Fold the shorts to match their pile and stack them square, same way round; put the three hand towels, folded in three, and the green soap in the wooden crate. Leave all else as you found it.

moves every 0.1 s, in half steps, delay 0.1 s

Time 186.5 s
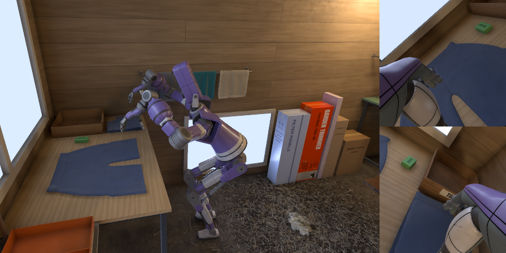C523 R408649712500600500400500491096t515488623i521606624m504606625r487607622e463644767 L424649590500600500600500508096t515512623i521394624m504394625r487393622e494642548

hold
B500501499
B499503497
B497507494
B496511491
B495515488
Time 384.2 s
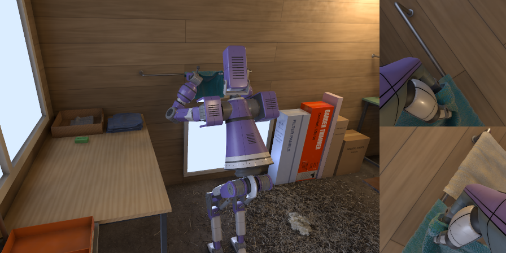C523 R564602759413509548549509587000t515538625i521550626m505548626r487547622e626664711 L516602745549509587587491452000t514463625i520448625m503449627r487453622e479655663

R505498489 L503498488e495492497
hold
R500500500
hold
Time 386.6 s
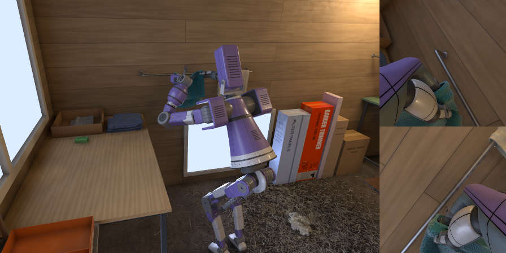C523 R521601752402510519520510598000t515538625i521550626m505548626r487547622e594663727 L480601724520510597598490481000t514463625i520448625m503449627r487453622e468654636

B512493574
B512492577
B513492579
B514492583
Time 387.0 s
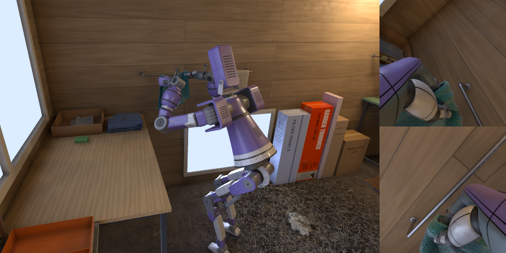C523 R491601741401510496497510599000t515539625i521550626m505548626r487547622e567663733 L457601704497510599599490504000t514463625i520449625m503449627r487453622e465654616

B513492582
B513492583
B513492582
B514492582
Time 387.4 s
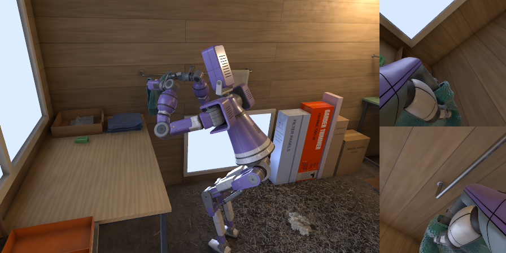C523 R462601720405510471472510596000t515539625i521550626m505549626r487547622e537663732 L438601676472510596595490529000t514463625i520449625m503450627r487453622e468654592

B513493581
B513493578
B512492578
B511493573
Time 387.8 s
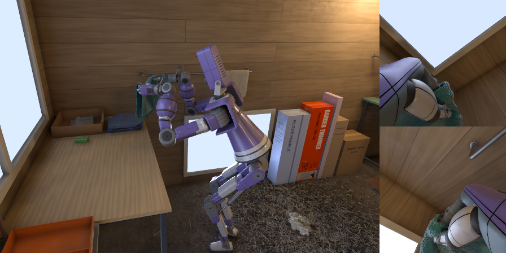C523 R439601693415510448449510586000t515539625i521550626m505549626r487547622e509663723 L427601644449510586585490552000t514463625i520449625m503450627r487453622e477654571

B511493569
B511493565
B510494560
B509495555
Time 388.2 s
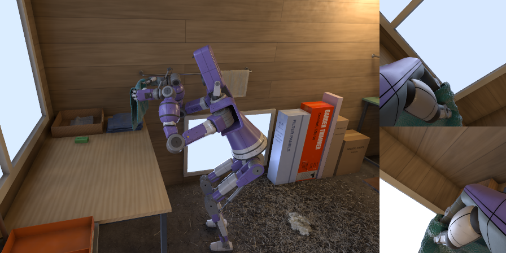C523 R425601665428510431432510573000t515539625i521550626m505549626r487547622e487663710 L424601615432510573572490569000t514463625i520449625m503450627r487453622e489654555

B508495551
B507495545
B506496540
B505497533
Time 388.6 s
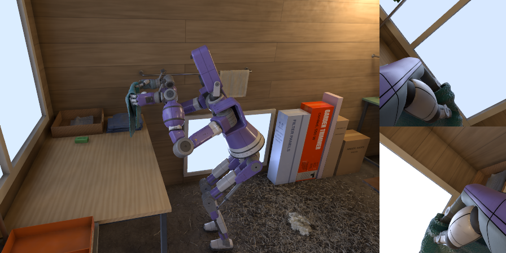C523 R419601644440510421421510561000t515539625i521550626m505549627r487547622e473663698 L425601594421510561560490579000t514462625i520449625m503450627r487453622e499654544

B504497526
B503498519
B502499513
hold
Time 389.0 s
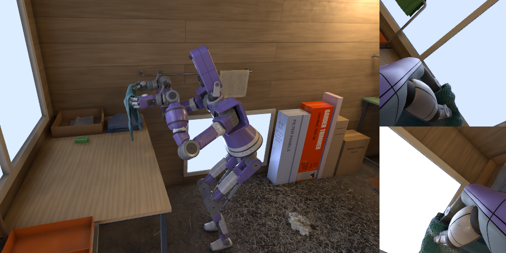C523 R417601632447510416416510554000t515539625i521550626m505549627r487547622e466663690 L428601583416510554553490584000t514462625i520449625m503450627r487453622e505654540

hold
hold
hold
hold
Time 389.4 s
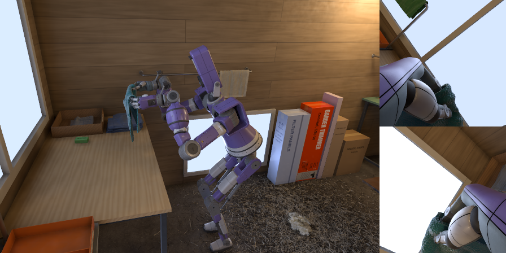C523 R417601630448510415416510553000t515539625i521550626m505549627r487547622e465663689 L428601582416510553552490585000t514462625i520449625m503450627r487453622e506654539

hold
hold
R491506495501500496500 L491506495501500496500
R480514490502500492500 L480514490502500492500
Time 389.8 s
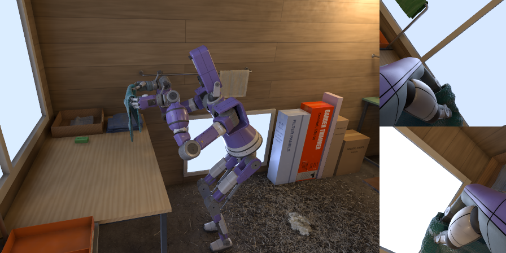C523 R416602630448510415416510553000t515539625i521550626m505549627r487547622e465663689 L428601582416510553552490585000t514462625i520449625m503450627r487453622e506654539

R473518486503498490500 L474518487503498490500
R469520485503498488500 L471520486503498488500
R466522487504498486500 L469522485504498486500
R463524484504500486500 L465524483504498486500
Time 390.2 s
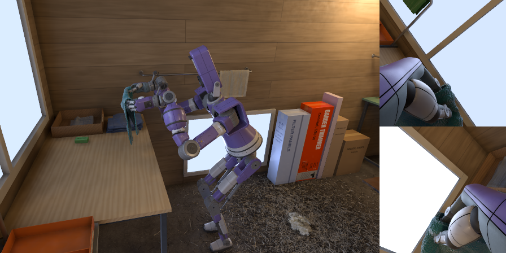C523 R411605628449515415416515553000t515539625i521550626m505549627r487547622e465662687 L423605579417515553551485585000t514462625i520449625m503450627r487453622e505654540

R459526483504500485500 L462526480504498485500
R456528480504498485500 L460528479505500483500
R454530479505498483500 L458530479505498483500e491486504
R452530479505498483500 L456532478505498483500
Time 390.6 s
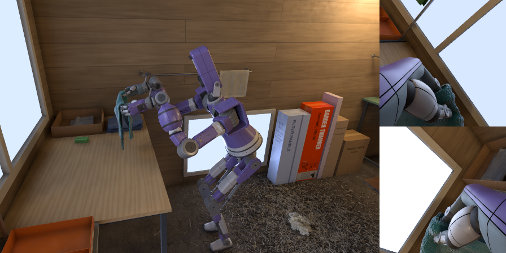C523 R402611624452523415418523553000t515539625i521550626m505549626r487547622e464660684 L414611575418523553548476584000t514462625i520449625m503450627r487453622e503653542

R452530479505500483500e491478485 L454530477505498483500
R452532479505500483500 L454530477505498483500
R451530481505498481500 L454532477505498483500
R451530481505498483500 L456532478505498483500
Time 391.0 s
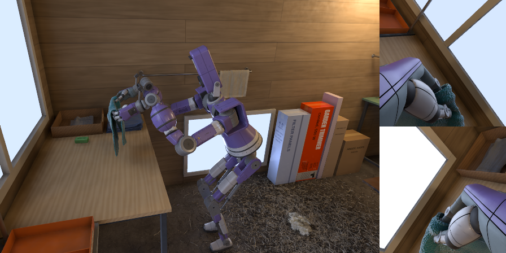C523 R392619619457533416421532553000t515539625i521550626m505549626r487547622e462656680 L404618570422532553543467584000t514462625i520449625m503449627r487453622e500650544

R454528479505500483500e492468483 L458530480503498482500
R456528480505500483500e489458493 L458528480503498482500
R457526482504500485500e492460492 L460526481504498485500
R459526485504500486500 L464526480504496485500
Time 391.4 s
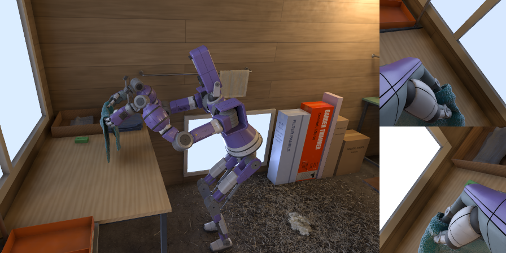C523 R382625614463541417426541553000t515539625i521550626m505548626r487547622e460648676 L395626566426541554538459583000t513462625i520449625m503449627r487453622e496645548

R465522484504498486500 L469522484504498486500
R469520485503498488500 L471520486503498488500
R474518489503500490500 L474518487503498490500
R477514492502500492500 L478514490502498492500
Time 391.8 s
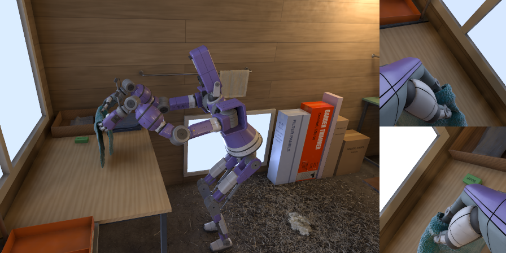C523 R374631611469547417430547553000t515539625i521550626m505548626r487547622e459640671 L388631562430547554532453582000t513462625i520449625m503449627r487453622e492639552

R487508494 L487508493
hold
R500500500500502500500
hold
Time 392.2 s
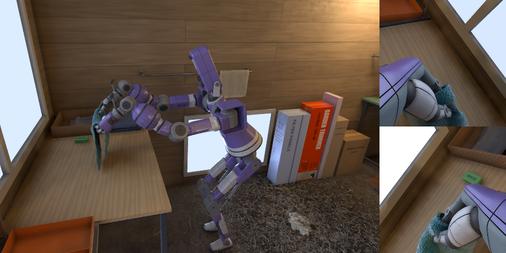C523 R370633610471549418431549553000t515539625i521550626m505548626r487547622e459636668 L385633560431549554530451582000t513462625i520449625m503449627r487453622e491636555

hold
hold
hold
hold
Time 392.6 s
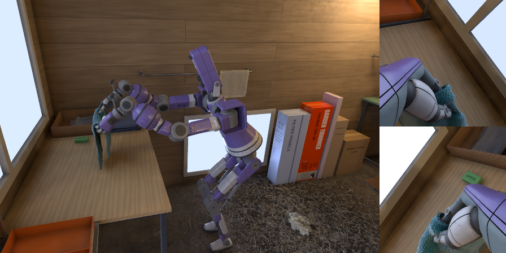C523 R370633610470549418432549554000t515539625i521550626m505548626r487547622e459636668 L385633560431549554530451582000t513462625i520449625m503449627r487453622e491636555

hold
hold
hold
hold
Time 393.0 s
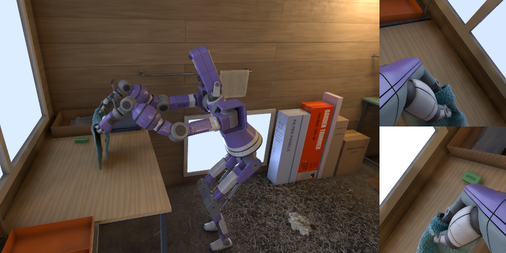C523 R370633610470549418432549554000t515539625i521550626m505548626r487547622e459636668 L385633560431549554530451582000t513462625i520449625m503449627r487453622e491636555

hold
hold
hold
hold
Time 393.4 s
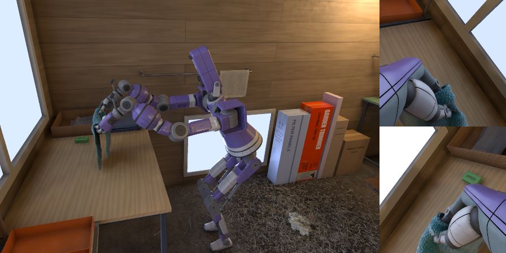C523 R370633610470549418432549554000t515539625i521550626m505548626r487547622e459636668 L385633560431549554530451582000t513462625i520449625m503449627r487453622e491636555

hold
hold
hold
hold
